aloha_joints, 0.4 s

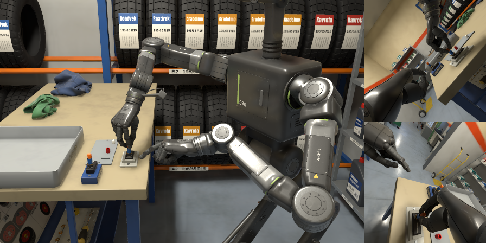R joints 109 61 -113 121 69 -48 40, 453 -193 72, 0 0 -100, 87 49 0, 3, tips 15 36 124, 24 54 126, 6 55 125, -10 42 58, -22 41 53. L joints 44 33 -64 131 1 -64 41, 440 0 62, 55 -17 -82, -62 58 -53, 0, tips 32 -78 95, 29 -110 122, 5 -40 64, -10 -38 59, -22 -37 55. Torso joints 285. Base. Camera 858 811 580, -49 -79 -37, -85 52 1
[0.767, 0.582, -1.121, 2.278, 0.014, -1.110, 0.718, 0.00, 0.032, -0.078, 0.095, 0.029, -0.110, 0.122, 0.005, -0.040, 0.064, -0.010, -0.038, 0.059, -0.022, -0.037, 0.055, 1.899, 1.057, -1.966, 2.105, 1.209, -0.830, 0.697, 0.03, 0.015, 0.036, 0.124, 0.024, 0.054, 0.126, 0.006, 0.055, 0.125, -0.010, 0.042, 0.058, -0.022, 0.041, 0.053, 0.285, 0.000, 0.000, 0.000]

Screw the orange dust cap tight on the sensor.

[0.769, 0.581, -1.120, 2.280, 0.016, -1.113, 0.717, 0.00, 0.032, -0.078, 0.094, 0.029, -0.110, 0.122, 0.005, -0.040, 0.064, -0.010, -0.038, 0.058, -0.022, -0.037, 0.055, 1.858, 0.860, -1.909, 2.179, 0.956, -1.382, 1.683, 0.00, 0.016, 0.043, 0.122, 0.023, 0.049, 0.125, 0.006, 0.051, 0.124, -0.010, 0.043, 0.057, -0.022, 0.041, 0.053, 0.284, 0.000, 0.000, 0.000]
